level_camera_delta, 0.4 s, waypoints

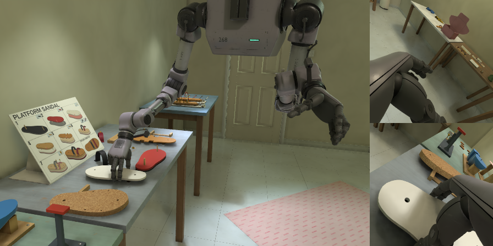R -236 501 1055, -1 100 -3, -22 -4 -97, 89, tips 14 -4 125, 25 99 125, 5 103 125, -11 40 63, -27 38 57. L 329 174 686, -65 45 -61, -74 -20 64, 96, tips 15 12 123, 26 -105 124, 5 -106 125, -16 -106 122, -40 -102 103. Base. Camera 526, 1 26 97, 100 -3 0

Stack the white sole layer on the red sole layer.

R499469500500500500485t503540498i498480502m500481500r500500495l500500497 B500500500
